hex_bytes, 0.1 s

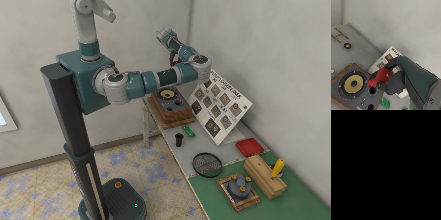R 89 574 1151, -2 100 -2, 88 3 47, 37, tips 24 19 124, 23 70 126, 6 71 126, -10 42 56, -22 42 51. Base. Camera 898, 2 62 79, 100 -3 0

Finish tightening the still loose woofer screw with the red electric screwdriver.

80381C80E80780882EC63800800800800800800800800800800800800800800800800800800
